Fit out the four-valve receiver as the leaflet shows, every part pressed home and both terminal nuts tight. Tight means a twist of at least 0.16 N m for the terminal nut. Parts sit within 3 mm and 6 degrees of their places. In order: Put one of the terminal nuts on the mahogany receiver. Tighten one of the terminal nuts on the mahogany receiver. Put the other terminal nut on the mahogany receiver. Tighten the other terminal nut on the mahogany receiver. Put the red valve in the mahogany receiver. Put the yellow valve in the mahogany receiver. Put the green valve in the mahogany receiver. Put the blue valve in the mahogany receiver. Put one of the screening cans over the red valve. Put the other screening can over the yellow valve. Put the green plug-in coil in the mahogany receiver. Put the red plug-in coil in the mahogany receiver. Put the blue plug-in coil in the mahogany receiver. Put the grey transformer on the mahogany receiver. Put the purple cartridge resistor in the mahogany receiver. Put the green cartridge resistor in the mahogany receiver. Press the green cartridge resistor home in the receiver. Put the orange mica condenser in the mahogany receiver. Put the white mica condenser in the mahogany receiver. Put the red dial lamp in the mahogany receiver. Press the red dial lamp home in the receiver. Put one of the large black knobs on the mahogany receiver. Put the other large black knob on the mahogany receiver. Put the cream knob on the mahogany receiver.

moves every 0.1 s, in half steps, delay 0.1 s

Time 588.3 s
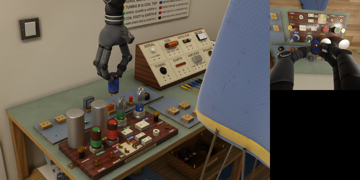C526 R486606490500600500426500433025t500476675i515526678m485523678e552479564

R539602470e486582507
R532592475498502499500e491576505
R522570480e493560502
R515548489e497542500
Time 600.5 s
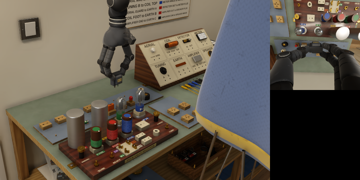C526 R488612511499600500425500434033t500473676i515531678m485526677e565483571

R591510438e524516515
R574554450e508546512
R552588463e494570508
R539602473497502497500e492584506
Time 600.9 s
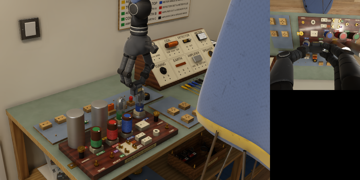C526 R506619499500600500425500434033t500473676i515531678m485526677e569486573

R528590479e496574507
R520570485e497560503
R512548489e499546504
R506524492e502526504
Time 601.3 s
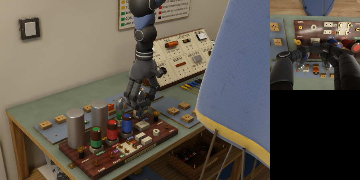C526 R511637496501600498424500435033t500473676i515531678m485526677e566502574

hold
hold
hold
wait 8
R501498498497498503500
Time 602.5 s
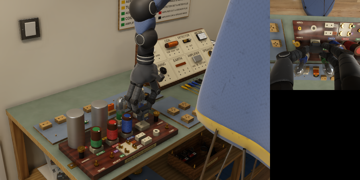C526 R511639495501600498424500435033t500473676i515531678m485526677e566505574

R503500503494498508500
R505502504492498509500
R502504501
R500506497
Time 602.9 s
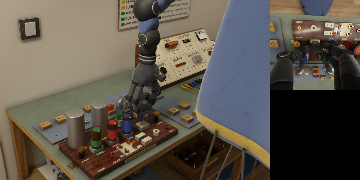C526 R512640496497600495425494434033t500473676i515531678m485526677e573507577

R497506495i500466487m500473490
R498506496
R500506497
R501506498
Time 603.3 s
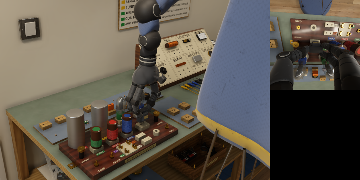C526 R511642496496600494425493434033t500473676i515531678m485526677e573509577

R501496498
hold
hold
hold
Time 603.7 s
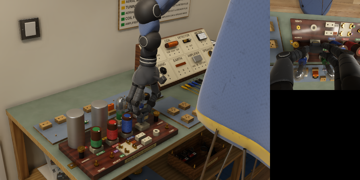C526 R512642496496600494425493434033t500473675i515531678m485526677e574509577

hold
hold
hold
R500498497
R500500497
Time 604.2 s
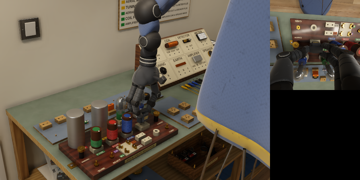C526 R512642496496600494425493434033t500473675i515531678m485526677e573509577

R500500497
R500500497
R500500497
hold
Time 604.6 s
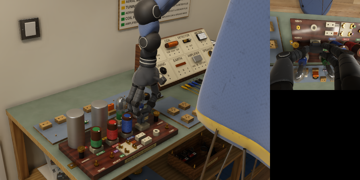C526 R512643496497600494425494434033t500473675i515531678m485526677e573509577

R500498497
R500500497
hold
R500500497
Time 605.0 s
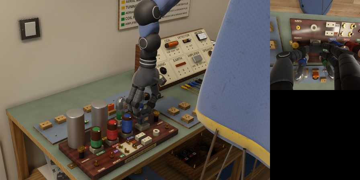C526 R512644496497600494425494434033t500473675i515531678m485526677e573510577

R500500497
R498500496
R498500496
R500502497
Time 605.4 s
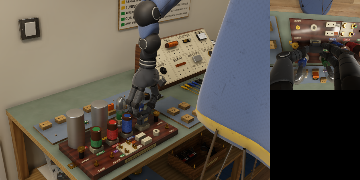C526 R512644496497600494425494434033t500473675i515531678m485526677e573511577

hold
R500500497t500535484i500466486
hold
R500500497
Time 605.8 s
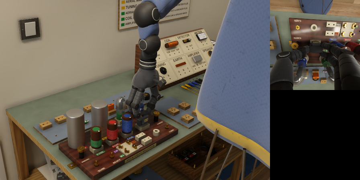C526 R512645496497600494425494434033t500473675i515531678m485526677e573511577

R500500497
R500500497
R500502497
hold
R500500497
R500498497
R500496497
hold
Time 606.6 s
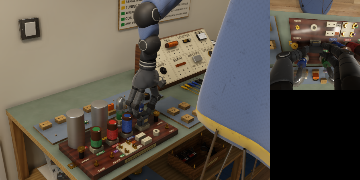C526 R512645496497600494425494434033t500473675i515531678m485526677e573512577

R501496496
R500494494
R498496496
R498498496
R498500496
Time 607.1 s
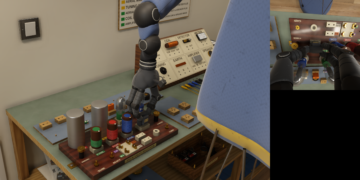C526 R512645496497600494425494434033t500473675i515531678m485526677e573512577

R498502496
hold
R500502497
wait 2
R501500496
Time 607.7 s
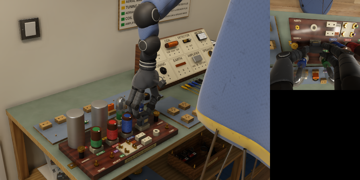C526 R512646496497600495425494434033t500473675i515531678m485526677e573512577

hold
R498498499
R497496500
R497498497
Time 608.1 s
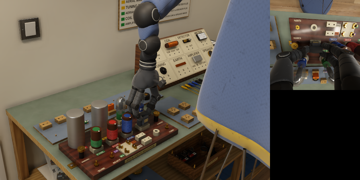C526 R512645496497600494425494434033t500473675i515531678m485526677e573512577

R500496497
R500494500
R499496502
R500500500
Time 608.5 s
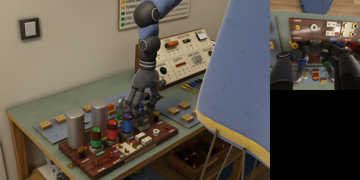C526 R512645497497600494425494434033t500473675i515531678m485526677e573512577

R501502498
hold
R500502500
R500500500
R503498500
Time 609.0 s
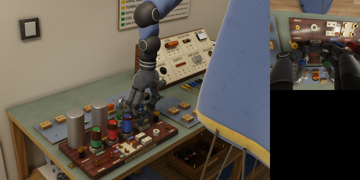C526 R512646496496600494425493434033t500473675i515531677m485526677e574512577

hold
R501500498
hold
R503502497
hold
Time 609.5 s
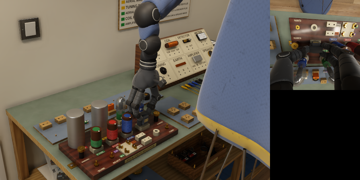C526 R512646496496600494425493434033t500473675i515531678m485526677e574512577

R503500500
R503498497
R504498495
R504496495
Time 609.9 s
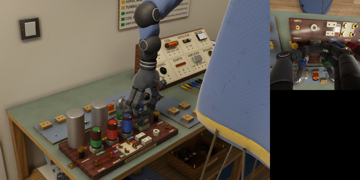C526 R512645496496600494425493434033t500473675i515531678m485526677e574512577

R502496494
hold
R500494494
R498494493
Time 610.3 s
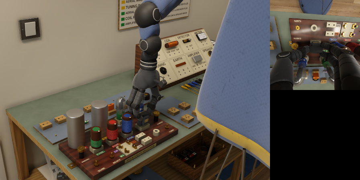C526 R512645496496600494425493434033t500473676i515531678m485526677e574512577

R498496493
R500498494
R501500496t500535485i500465485m500474490
R500502497
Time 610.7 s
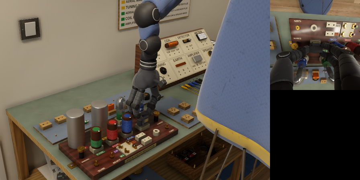C526 R512645496496600495425494434033t500473676i515531678m485526677e573512577

R500502497
R501502496
hold
R498500496
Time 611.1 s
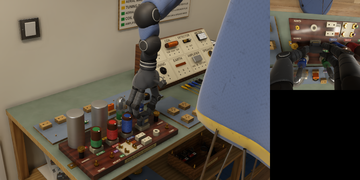C526 R512646496496600495425494434033t500473676i515531678m485526677e573512577

R494498495
hold
R497496495
R497496497
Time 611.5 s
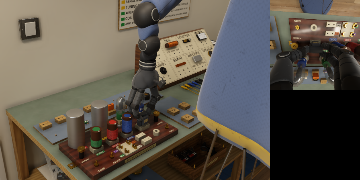C526 R512645496497600495425494434033t500472676i515531677m485526677e573512577

hold
R497498497
R497500497
R500500497
R498502496
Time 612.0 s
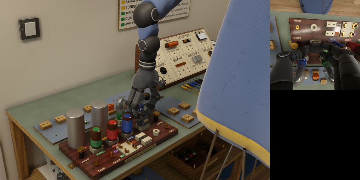C526 R512645496497600495425494434033t500472676i515531677m485526677e573512577

R496500499
R494498500
R498498499
R500498497
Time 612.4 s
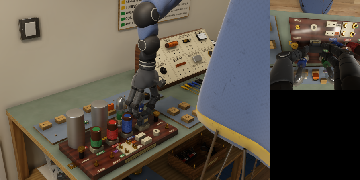C526 R512645496497600494425494434033t500472676i515531677m485526677e573512577

R500500497
hold
R500502497
R498500499
R499498502
R497498503
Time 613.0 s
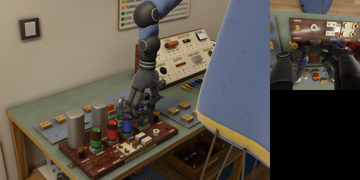C526 R512646496497600494425494434033t500472676i515531677m485526677e574513577

R499496502
R500494500
R501496498
R501500498
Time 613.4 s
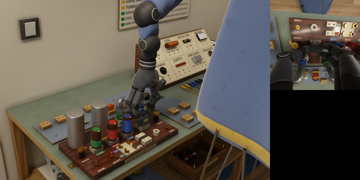C526 R512645497497600494425493434033t500472676i515531677m485526677e574513578

hold
R501502498
hold
R502500501
R503498503
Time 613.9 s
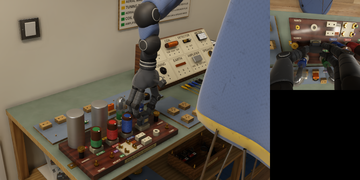C526 R512645496496600494425493434033t500472676i515531677m485526677e574513578

R504498501
R506496500
R503496500
R501498498
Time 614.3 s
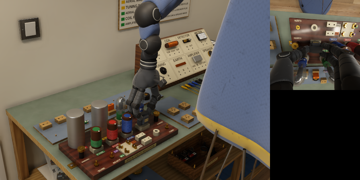C526 R512645497496600494425493434033t500472676i515531677m485526677e575513578

R501500498
R501502498
R500502497
R501502498
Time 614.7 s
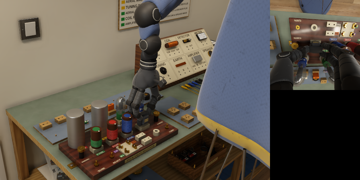C526 R512645497496600494425493434033t500472676i515531677m485526677e575513578

R505498497
hold
R505498497
R505496497
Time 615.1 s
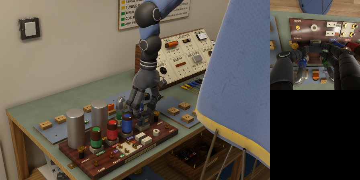C526 R512645496496600494425493434033t500472676i515531677m485526677e575513578

R502496494
R501498496
R501500496
R501502496
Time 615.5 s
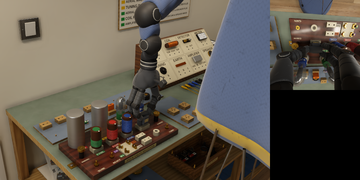C526 R512645496496600494425493434033t500472676i515531677m485526677e574513578

hold
R503502497
hold
hold
R501500498
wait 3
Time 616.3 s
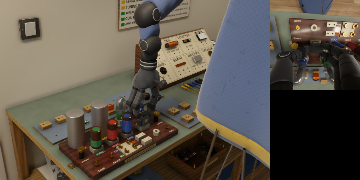C526 R512646496496600494425493434033t500472676i515531677m485526677e574513578

hold
R500502497
R501500496
R502498494
hold
R501498496
R500500497
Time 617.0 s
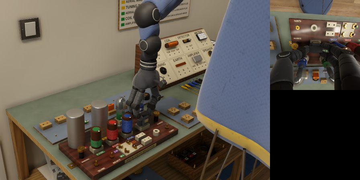C526 R512645496496600495425494434033t500472676i515531677m485526677e574513577

hold
R501502496
R500500494
R499498492
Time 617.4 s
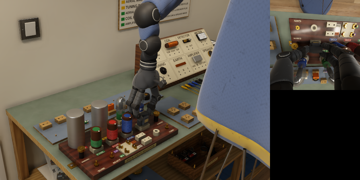C526 R512646496496600495425494434033t500472676i515531677m485526677e574513577

R500498494
R500498497
R500500497
R500502497
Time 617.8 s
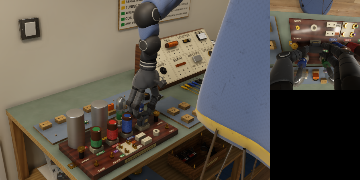C526 R512645496497600495425494434033t500472676i515531677m485526677e573513577

hold
R500500494
R496498492
Ri500465485m500475491
R495496493
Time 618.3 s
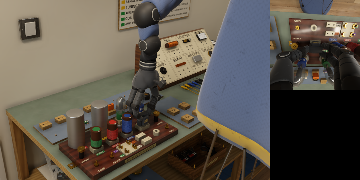C526 R512646496497600495425494434033t500472676i515530677m485526677e573513577

hold
R498496496
R500498497
hold
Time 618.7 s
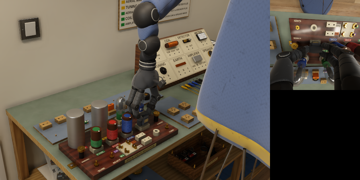C526 R512645496497600495425495434033t500472676i515531677m485526677e573513577

R498500496
hold
R495498496
hold
R497498497
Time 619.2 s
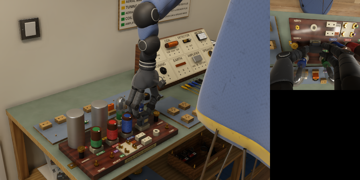C526 R512645496497600495425494434033t500472676i515530677m485526677e573513577

R498498499
R500500497
hold
R497502497
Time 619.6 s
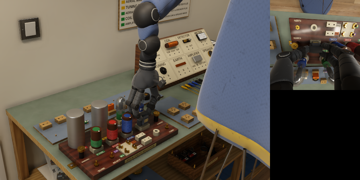C526 R512645496497600495425494434033t500472676i515531677m485526677e573513577

R496500499
R497498497
R500498497
hold
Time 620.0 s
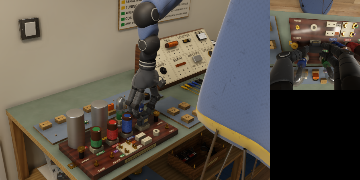C526 R512645496497600495425494434033t500472676i515531677m485526677e573513577

R500500497
hold
R497500497
R496498499
R494498500
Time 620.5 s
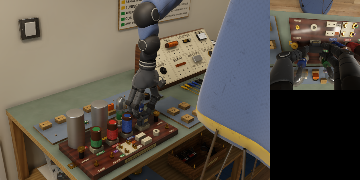C526 R512645496497600495425494434033t500472676i515531677m485526677e574514577

R498498499
R500500497
hold
R498502499
hold
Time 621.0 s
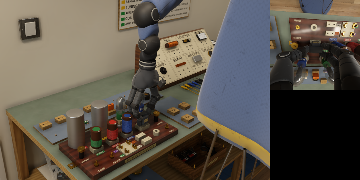C526 R512645496497600494425494434033t500472676i515531677m485526677e574514577

R498498499
R497496500
R499498502
R500500500
hold
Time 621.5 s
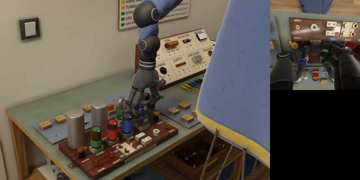C526 R512645497497600494425494434033t500472676i515531677m485526677e574514578

R501502498
hold
R499498502
R499496504
R497498503
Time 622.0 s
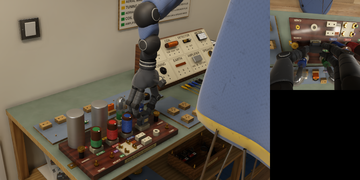C526 R512645497497600494425493434033t500472676i515531677m485526677e575514578

R499496504
R502494501
R501496498
R501498498
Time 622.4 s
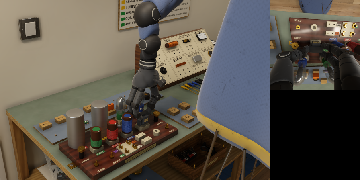C526 R512645497496600494425493434033t500472676i515531677m485526677e576514578

hold
R500498500
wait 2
R500500500
R500506500
R500510500
